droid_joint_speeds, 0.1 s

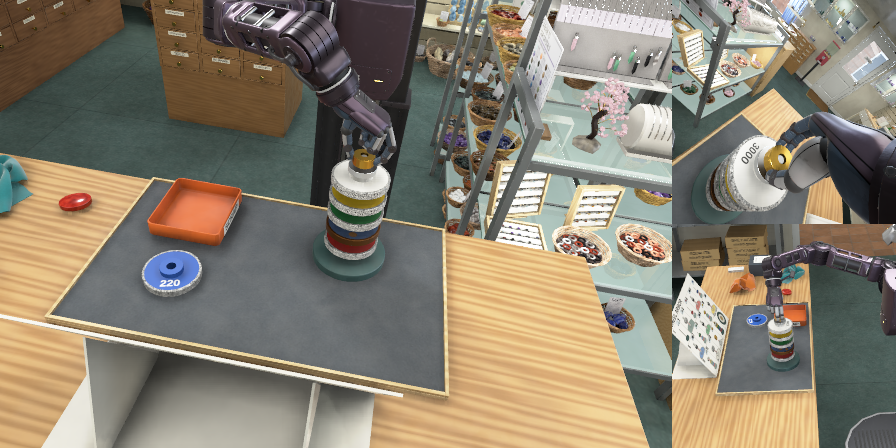R joints 105 20 -89 68 127 -73 -45, 532 30 238, 0 1 -100, -5 100 1, 29, tips 13 19 104, 20 59 105, 5 60 105, -8 35 47, -18 35 43. Torso joints 656. Base. Camera 1192 36 661, -75 -4 -66, -14 99 10

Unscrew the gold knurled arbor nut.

[0.23, 0.23, -0.28, 0.64, -0.41, 0.68, 1.30, 0.62, -0.004, -0.022, -0.002, 0.002, 0.011, 0.000, -0.006, 0.033, 0.002, 0.000, 0.000, 0.000, 0.000, 0.000, 0.000, 0.000, 0.000, 0.000, 0.00]
